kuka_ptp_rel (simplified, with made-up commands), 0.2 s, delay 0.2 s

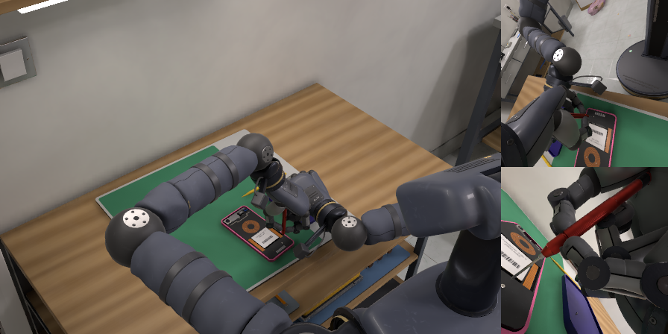R joints 64 28 -93 109 -24 -74 80, 608 -21 835, 77 -5 -64, 62 31 72, 0, tips 35 65 102, 21 42 64, 5 40 64, -10 38 59, -22 38 55. L joints 96 31 -98 95 115 -67 -56, 482 50 852, 11 15 -98, 40 90 18, 0, tips 18 -36 106, 18 -57 108, 6 -45 63, -10 -43 56, -22 -42 51. Torso joints 560. Base. Camera -283 470 1796, 69 -31 -66, -39 -92 2

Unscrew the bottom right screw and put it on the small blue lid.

L: PTP_REL {A1 -0.13, A2 -0.02, A3 -0.01, A4 0.05, A5 -0.07, A6 0.07, A7 -0.07}
